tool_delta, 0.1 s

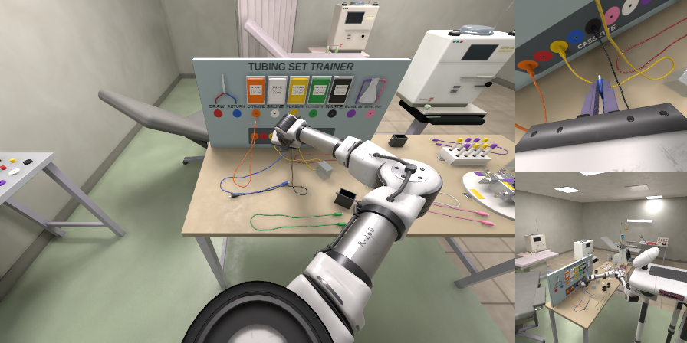R 126 513 662, 13 82 56, 96 3 -26, 10. Base. Head 0 45. Camera 624, 0 71 71, 100 0 0

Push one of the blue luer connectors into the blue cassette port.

R528486545514510479490 B500500500 E501500
